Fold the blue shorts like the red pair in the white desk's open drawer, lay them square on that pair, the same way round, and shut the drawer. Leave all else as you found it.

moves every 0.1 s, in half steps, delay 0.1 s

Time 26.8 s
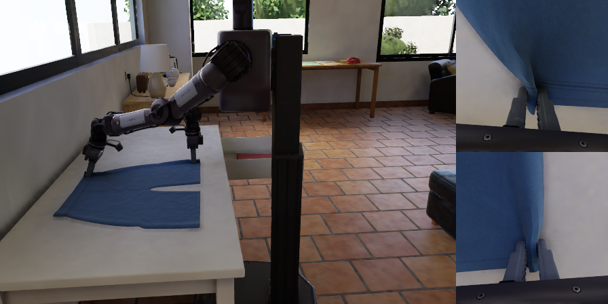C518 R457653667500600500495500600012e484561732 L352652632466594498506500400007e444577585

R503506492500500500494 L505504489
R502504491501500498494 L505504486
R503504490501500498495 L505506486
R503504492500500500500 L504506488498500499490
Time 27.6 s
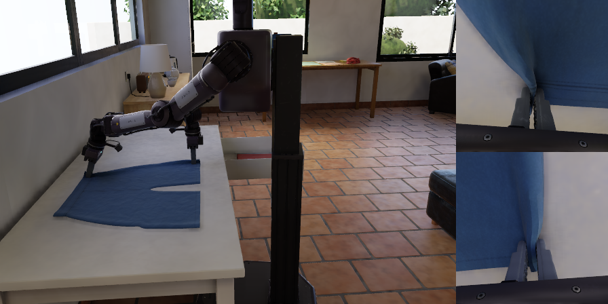C518 R457653666500600500495500600011e482562731 L352652631466594498506500400005e445578584

L505504494
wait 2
R502496497 L504500491
R504490495 L504496491
R502484494 L504492491
R502478494e488488499 L503488492
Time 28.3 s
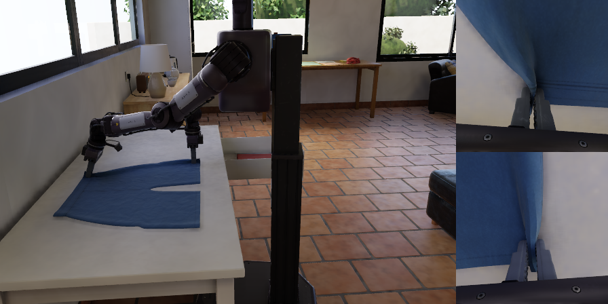C518 R457650665500600500495500600010e482561732 L352651630467594498506500400005e445580583

R503474492e482482497 L503484492500500503500
R502474491e481482496 L505484494
R503472490e478478496 L503482492
R503468490500500497500e476474495 L503482492
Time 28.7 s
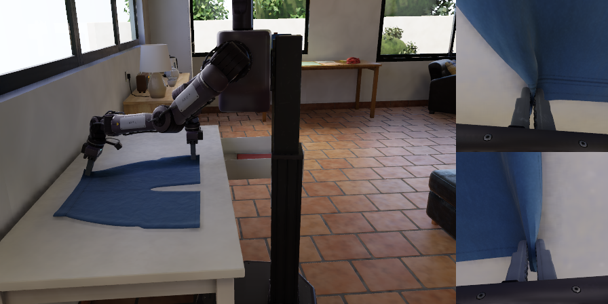C518 R457645664500600500495500600010e478557731 L352648629466594498506500400005e446582581

R501464488e475470494 L504480491
R501462486e472468491 L503478490
R504458481e468466489 L503478490
R504456478e465462487 L504476488
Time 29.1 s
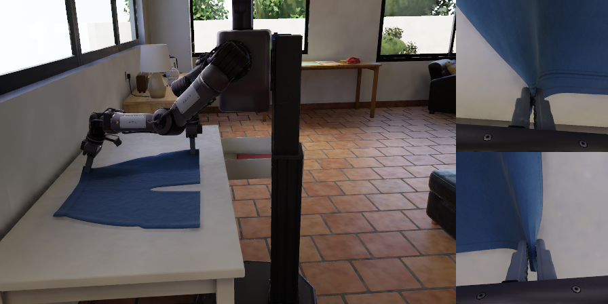C518 R457637661501600500495501600010e472550730 L352644627466594498506500400005e447584579

R502456477e465460484 L504476488
R503454472e464460481 L502478487
R504454471e463458476 L502478487
R505456469e463454473 L503478485
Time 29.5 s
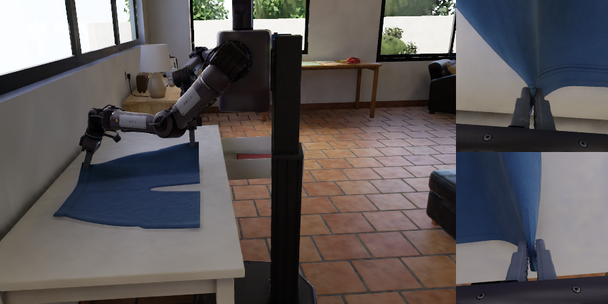C518 R458627656501600500495500600010e464541726 L353639625466594498506500400005e448586576

R503458465e462452467 L502480487
R503458462e463450463 L502480487e497498500
R504462461e464452461 L503482485e498502496
R504464461e471452459 L503482485
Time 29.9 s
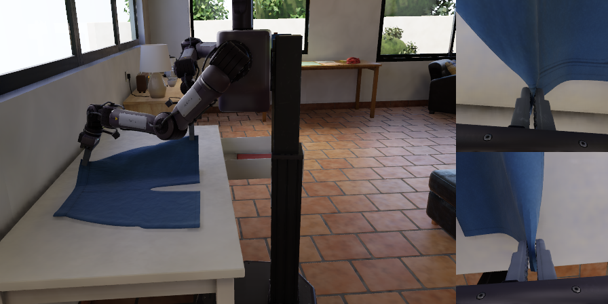C518 R458617647501600500495500600010e456530718 L353635622466594498506500400005e449587575

R504470461e474452458 L503484485
R504474461e478452456 L502486487
R503476462e482454460 L502488487
R504478464e486454458 L501490488
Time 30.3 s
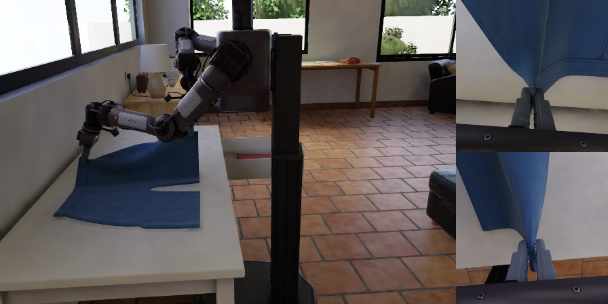C518 R459613640501600500495500600010e451519708 L353633620466594498506500400005e449588573

R503480465e489456457 L503488490
R504484468e492462460 L503490490
R504486468e492476470 L503492490
R503490472 L502494491
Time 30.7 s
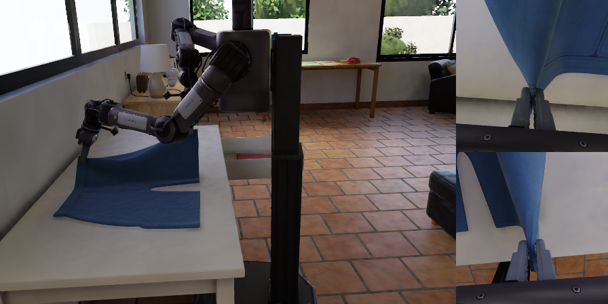C518 R459609633501600500495500600010e449511699 L353631618466594498506500400005e450588572

R502494484 L502496494
hold
hold
hold
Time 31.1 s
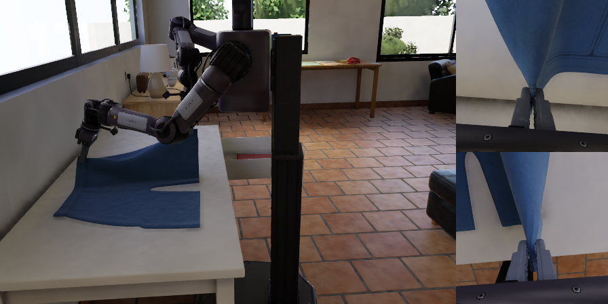C518 R459608631501600500495500600010e448511698 L353631617466594498506500400005e450589572

hold
hold
R503500500 L502496501
hold
